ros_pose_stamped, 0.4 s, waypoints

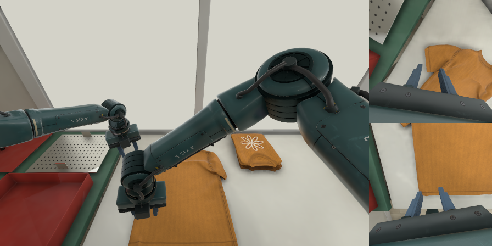R 347 109 889, 9 8 -99, 17 -98 -6, 40. L 579 217 887, 8 -4 -100, 39 -92 7, 41. Base. Head 0 35. Camera 117 0 1358, 82 0 -57, 0 -100 0
right_pose: {position: {x: 0.3467, y: 0.1087, z: 0.8889}, orientation: {x: -0.995, y: -0.085, z: -0.047, w: 0.035}}
right_gripper: {position: 0.0402}
left_pose: {position: {x: 0.5792, y: 0.2167, z: 0.8872}, orientation: {x: 0.979, y: 0.199, z: 0.035, w: 0.030}}
left_gripper: {position: 0.0412}
base: {forward: 0.0000, left: 0.0000, turn_left: 0.000}
head: {pan: -0.001, tilt: 0.611}

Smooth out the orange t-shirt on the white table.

right_pose: {position: {x: 0.3105, y: 0.1664, z: 0.8185}, orientation: {x: -1.000, y: -0.001, z: 0.003, w: 0.008}}
right_gripper: {position: 0.0393}
left_pose: {position: {x: 0.5865, y: 0.2203, z: 0.8174}, orientation: {x: 0.952, y: 0.305, z: -0.003, w: 0.002}}
base: {forward: 0.0002, left: 0.0000, turn_left: 0.000}
